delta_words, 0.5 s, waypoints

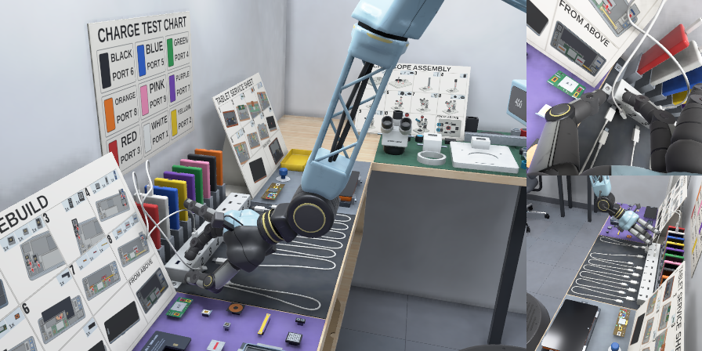R -130 519 862, -79 56 24, -8 -49 87, 27, tips 0 -26 176, 30 125 157, 0 24 178, -30 125 157. Base. Camera 574, 0 36 93, 100 -1 0

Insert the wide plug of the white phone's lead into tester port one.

R right 0 tipaway 0 close 22t500514499i500500500m500492500r500500500 B500500500
